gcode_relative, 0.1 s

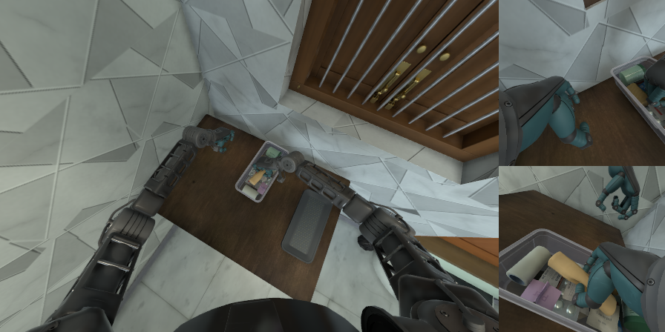R 482 -92 800, -15 12 -98, 64 77 0, 12, tips 17 26 107, 18 63 108, 7 43 73, -10 40 64. L 614 55 883, -12 -16 -98, -83 56 1, 28, tips 16 -17 107, 16 -77 108, 7 -44 74, -10 -41 66. Base. Head -6 69. Camera 216 -6 1606, 36 -4 -93, -10 -99 0

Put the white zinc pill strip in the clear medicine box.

T1 G91 G1 X-0.2 Y0.0 Z-0.8 A0.0 B0.0 C0.0 S15.7
T1 M100 (thumb) -0.5 -2.7 0.2
T1 M100 (index) -0.5 5.5 0.5
T1 M100 (middle) 0.0 -0.1 1.1
T1 M100 (ring) 0.0 0.0 1.4
